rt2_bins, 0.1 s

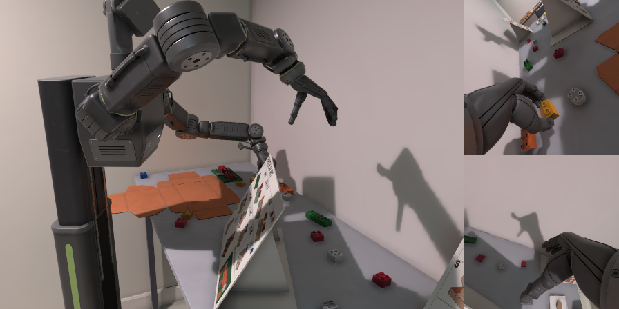R 558 -110 408, 0 0 -100, 100 0 0, 81, tips 13 -10 103, 18 89 104, 3 90 105, -11 90 102, -24 88 86. L 475 419 65, 0 0 -100, -52 85 0, 27, tips 13 -18 104, 20 -58 105, 5 -57 105, -8 -34 49, -17 -33 44. Base. Camera 389 -998 570, -3 96 -27, 100 3 0

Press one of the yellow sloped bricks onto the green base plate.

0 128 128 128 128 128 128 0 128 128 128 128 128 128 128 128 128 128 128 128 128 128 128 128 128 128 128 128 128 217 128 128 128 128 128 128 128 128 128 128 128 128 128 128 128 128 128 128
